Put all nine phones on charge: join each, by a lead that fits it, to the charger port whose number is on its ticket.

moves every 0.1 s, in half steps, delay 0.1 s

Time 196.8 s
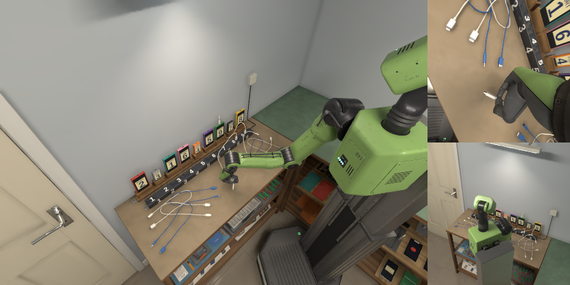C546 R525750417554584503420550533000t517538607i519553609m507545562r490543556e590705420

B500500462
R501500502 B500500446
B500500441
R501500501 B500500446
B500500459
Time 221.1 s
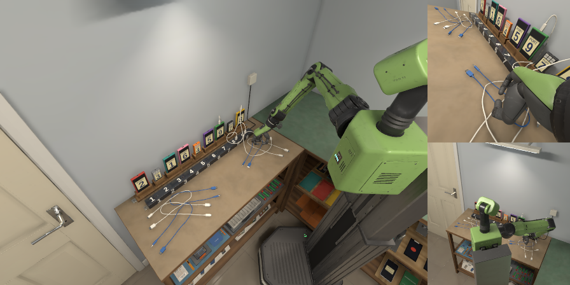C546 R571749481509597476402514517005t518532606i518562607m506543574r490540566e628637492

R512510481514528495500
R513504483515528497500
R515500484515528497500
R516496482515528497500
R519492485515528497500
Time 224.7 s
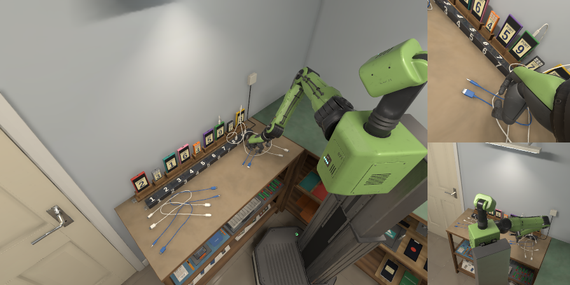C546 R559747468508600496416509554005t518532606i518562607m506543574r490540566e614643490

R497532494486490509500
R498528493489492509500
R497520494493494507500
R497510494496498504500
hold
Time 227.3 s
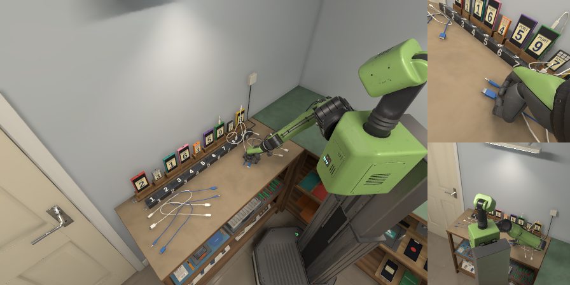C546 R553762460491598485411499546000t518537606i518558608m506543574r490540566e639674472

Rt500501500i501495500
Rt500502500i500495500
Ri500495499
Rt500502499i500496498
Rt500504498i501495497m500500499r500500499
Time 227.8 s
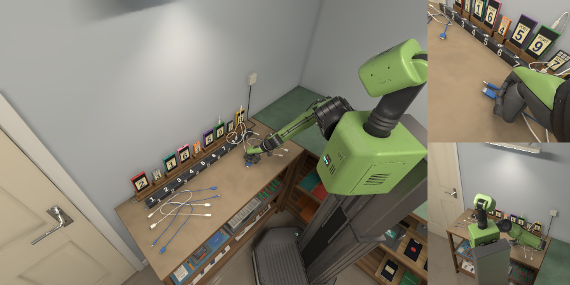C546 R553762460491598485411499546000t518538607i519553609m506543574r490540566e639674472

Rm500500498r500500498
hold
R500500500t501504498m500501498r500500498
R500494500t501505497i501495497
R500486500i501494497m500500498r500501498
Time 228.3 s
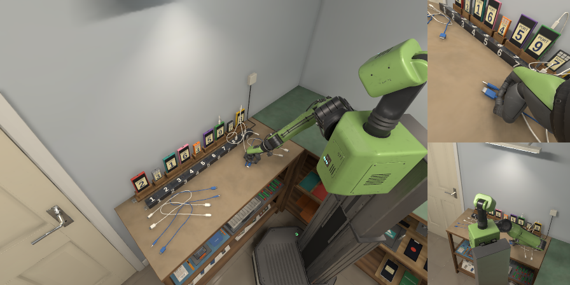C546 R553762460491598485411499546000t518538606i519552608m507544571r490540564e639674472

R500476500500498497500t500506496i501494496
R499466499501498496500t501507496i502493496
R499462499503498494500
R500466497504500493500t501509496i501492495m500500499r500500499
R501478499
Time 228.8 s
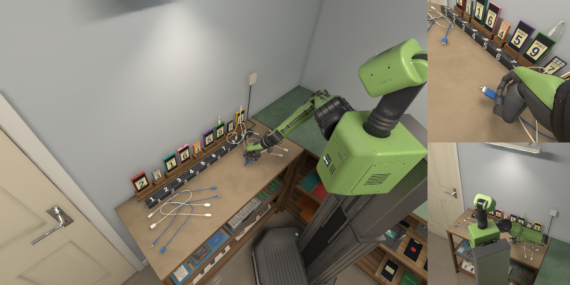C546 R553755460495599486410502544000t518538606i522552608m507543570r490541562e635666478

Rt501510495i500491494m500500498r500500499
hold
Rt502511493i502489493r500500499
hold
Rt502512493m500501499r500500499
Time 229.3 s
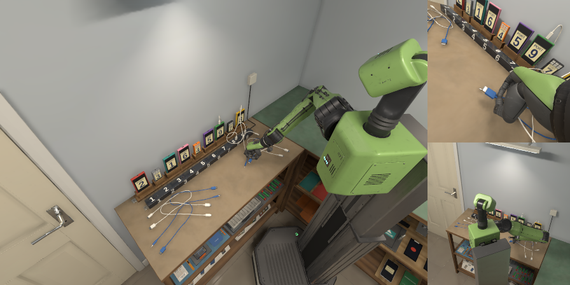C546 R553753460496599487411502545000t517539606i519552608m507543568r490541561e632662481

Rt502513492i502488492
hold
R500496500503500500500t502514492i502487491m500500499r500501499
R499486501511496497500t503515491i503486490
R494472503521494492500
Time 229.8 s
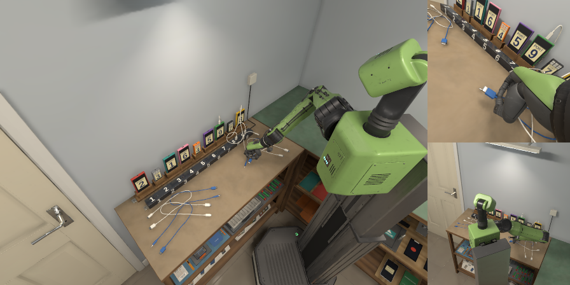C546 R553753460497599488411502545000t517539606i519552608m507544567r490542559e632662481

R497456506534490488500t503516490i503485489m500500499r500500499
R499440507542488485500
R502428510546488483500t503517489i504484488
R503422514548490482500
R505416521551490482500t503518488i504483487m500500499r500500499
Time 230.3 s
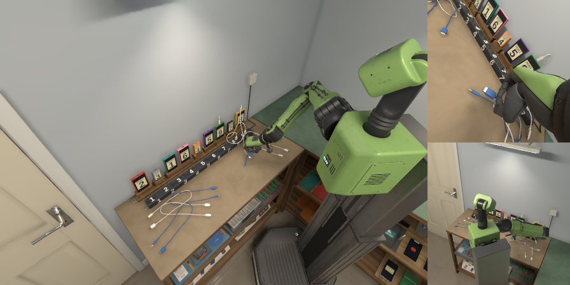C546 R553737464509596525407500536000t517539606i519552608m507544565r490542558e624656485

R503408528552492480500
R501402540555494480500t503519487i504482487
R500398550556496479500
R496394557556496479500t504521486i505481485m500501499r499501499
R491392558556496479500
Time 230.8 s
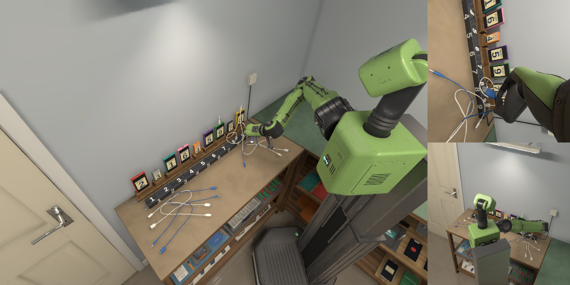C546 R554711476522572566405501530000t517539607i519552608m507545564r490542557e614650488

R479390551556490479500t504522485i505480484m500500499
R466390542553484479500
R454390531548482482500
R447392521542482488500
R444390515538486495500
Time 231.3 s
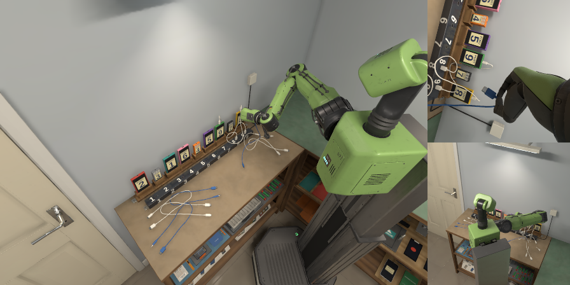C546 R546685486521536591402505521000t517539607i519552609m507545563r489543557e602638490

R444388513534490502500
R446386510527494509500
R451386508522496515500
R459384511517500519500
R468382511515502522500
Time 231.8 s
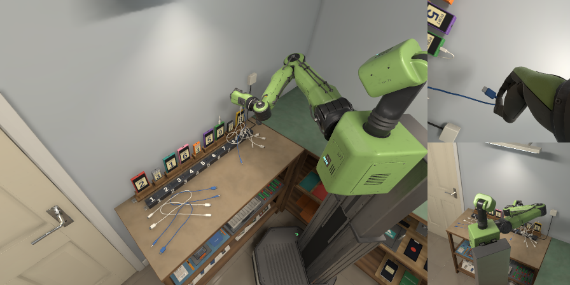C546 R532655489513514598401495514000t517539607i519552609m507545563r489543557e596625490

R478380512512504525500
R485380513512504525500
R485380510512500522500
R479386505512492520500
R480408500510490515500
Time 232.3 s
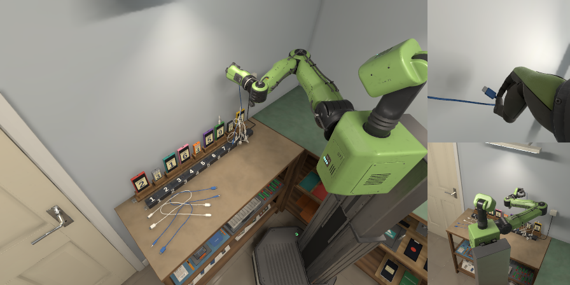C546 R527624492513507599405474515000t517539607i519552608m507545563r489543557e598620490

R484436499507490510500
R491466497506494506500
hold
hold
R499500499
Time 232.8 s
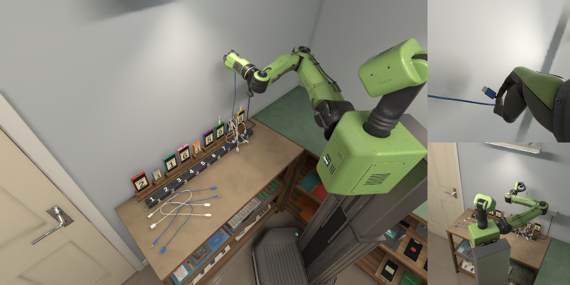C546 R524613493508503600406467508000t517539607i519552608m507545563r489543557e599617490

hold
hold
hold
hold
hold
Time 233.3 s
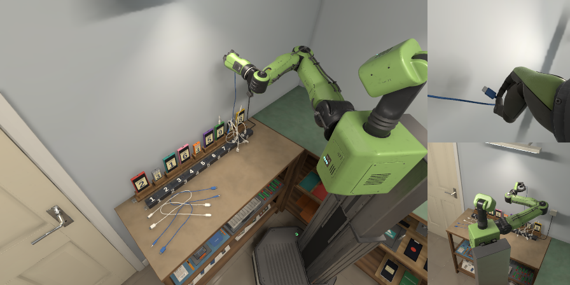C546 R524613493507503600406467508000t517539607i519552608m507545563r489543557e599616490

hold
hold
hold
hold
hold
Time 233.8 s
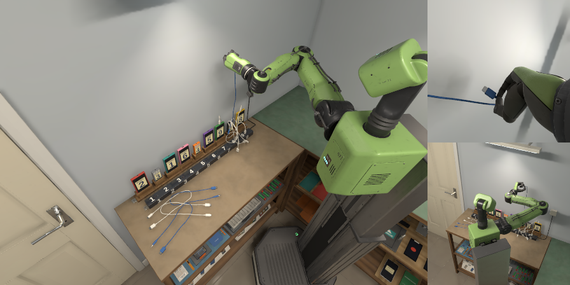C546 R524613493507503600406467508000t517539607i519552608m507545563r489543557e599616490

R501494499e500496500
R501480499e500486500
R501464499e500472500
R500452500e501466501
R499448499e501466501
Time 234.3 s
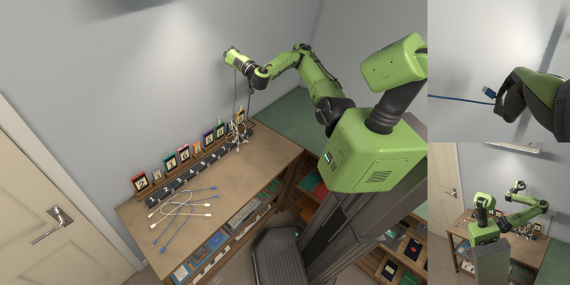C546 R524608493507503600406467508000t517539607i519552608m507545563r489543557e599614490

R499452499e500462500
R500454497e500458500
R500456497e500454500
R500456497e500454500
R499458499e500454500
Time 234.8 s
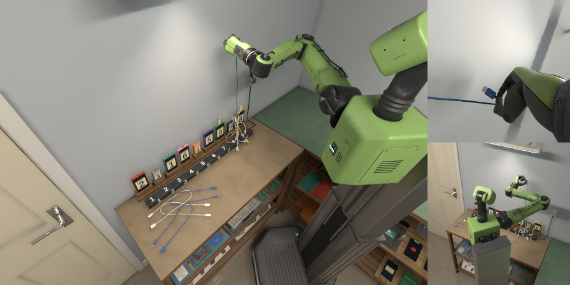C546 R524594493507503600406467508000t517539607i519552608m507545563r489543557e600601490

R499458499e500456500
R499466499e499450499
R499480499e499460499
Re499480499
hold
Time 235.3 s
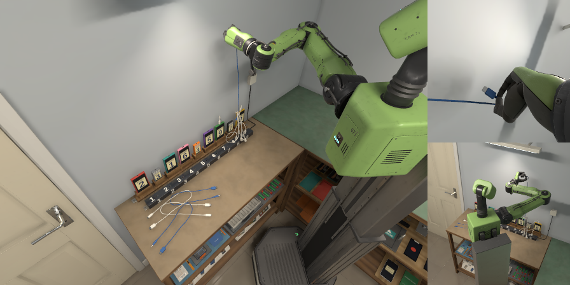C546 R524588493507503600406467508000t517539607i519552608m507545563r489543557e599592490

hold
hold
hold
R501498499
hold
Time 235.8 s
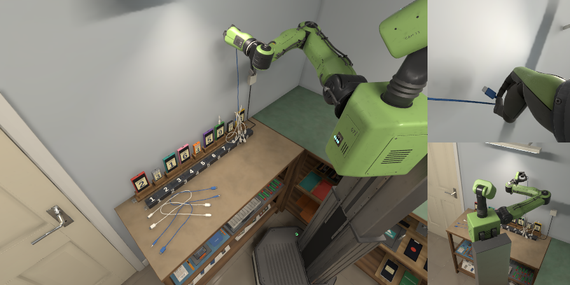C546 R524588493507503600406467508000t517539607i519552608m507545563r489543557e599591490

hold
hold
hold
hold
hold
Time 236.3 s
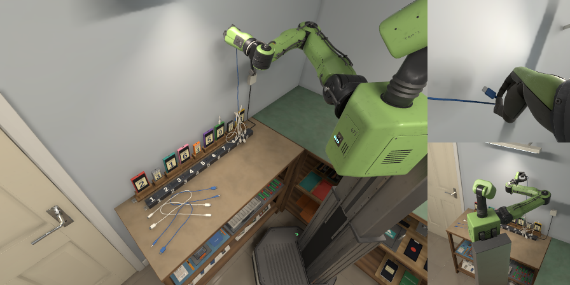C546 R524588493507503600406467508000t517539607i519552608m507545563r489543557e599592490

hold
hold
hold
hold
hold
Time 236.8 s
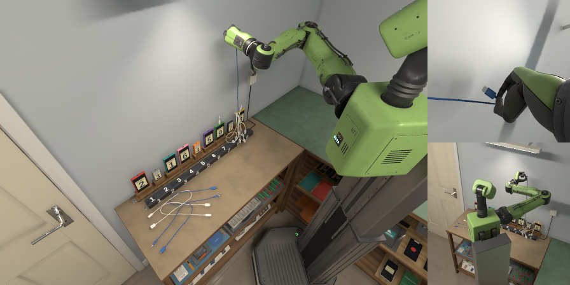C546 R524588493507503600406467508000t517539607i519552608m507545563r489543557e599592490

hold
R499498499500498500500
R488496492500492500500
R474494484501482499500
R457492473503472500500
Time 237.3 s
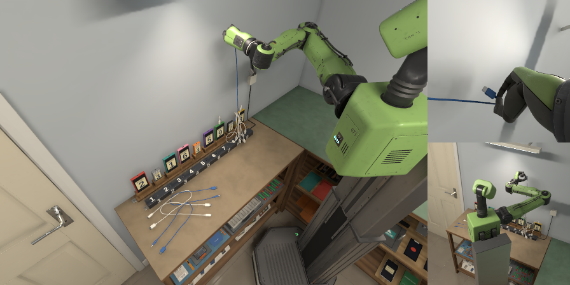C546 R522587491502503600406467502000t517539607i519552608m507545563r489543557e599593490

R445490462503464500500
R442488453504460498500
R446486449504458498500
R451486445506458500500
R453488442506458500500
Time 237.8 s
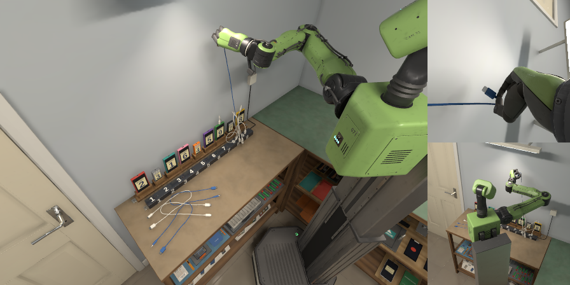C546 R508585481472500596409468473000t517539607i519552608m507545563r489543557e599594490

R458488437507458498500
R460486434506458500500
R466488431506460500500
R472488431507460498500
R477490428507458498500
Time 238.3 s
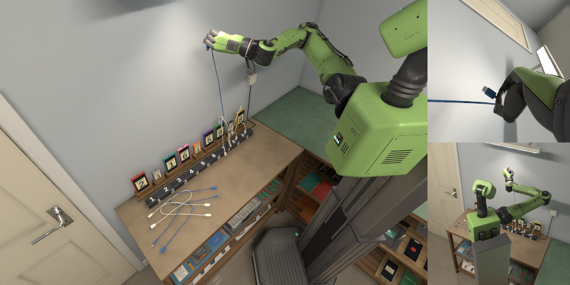C546 R498582465440495580425471441000t517539607i519552609m507545563r489543557e600592490

R481490430506458500500
R487492427506458500500
R493492427507460498500
R498494426507460498500
R504494426508460500500
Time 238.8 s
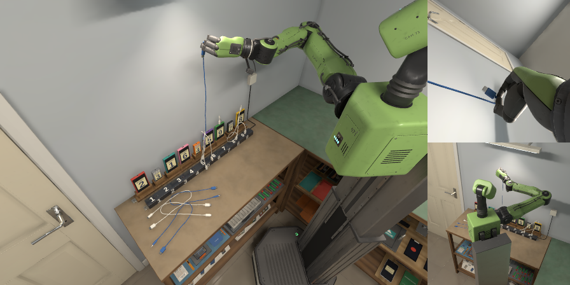C546 R493579446416492553450476417000t517539607i519552609m507545563r489543557e600592490

R508494428508460500500
R513496429508458500500
R517498430508460500500
R523498433508462500500
R520500447507468498500
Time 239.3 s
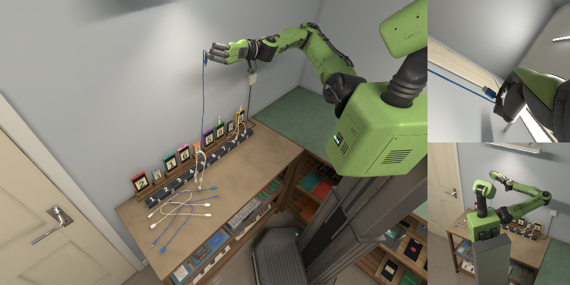C546 R496578426403490520482482403000t517539607i519552609m507545563r489543557e601593490

R516500463504476498500
R508500480503488500500
hold
hold
hold
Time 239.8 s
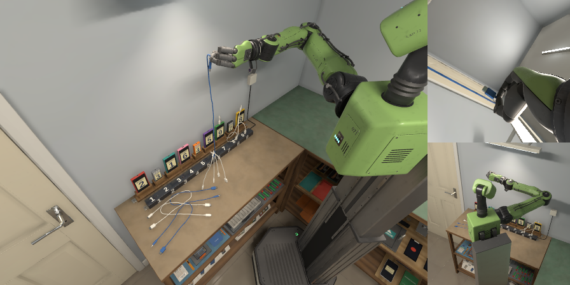C546 R499579419401490506495486401000t517539607i519552609m507545563r489543557e600593490

hold
hold
hold
hold
hold
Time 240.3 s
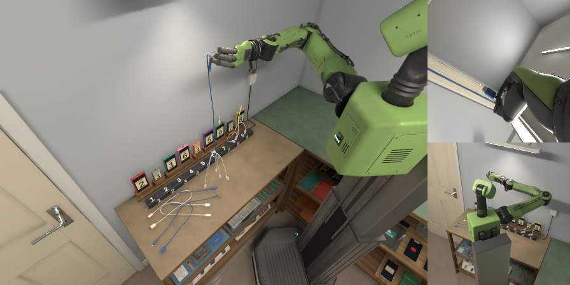C546 R499579419401490506495485401000t517539607i519552609m507545563r489543557e600593490

hold
hold
hold
hold
hold
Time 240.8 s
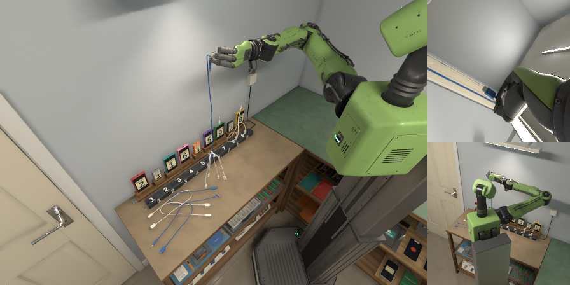C546 R499578419401490506495485401000t517539607i519552609m507545563r489543557e600593490

B500500497
B500500488
B500500473
B500500457
B500500444
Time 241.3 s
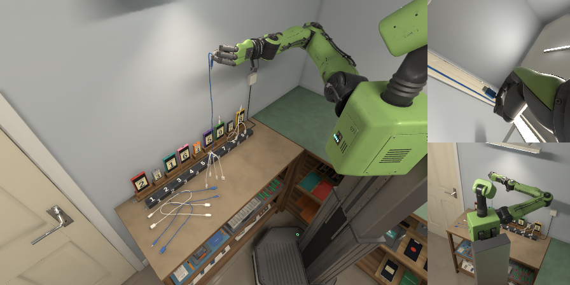C546 R502579427401490513489486402000t517539607i519552609m507545563r489543557e609593492

R505498504 B500500434
B500500427
B500500423
B500500422
B500500425
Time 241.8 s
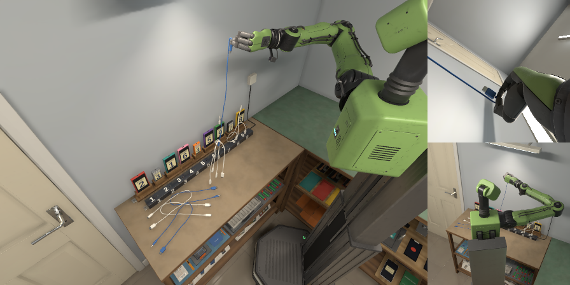C546 R523578458408490537464485408000t517539607i519552609m507545563r489543557e642593492

B500500431
B500500441
B500500453
R497500497 B500500467
B500500483
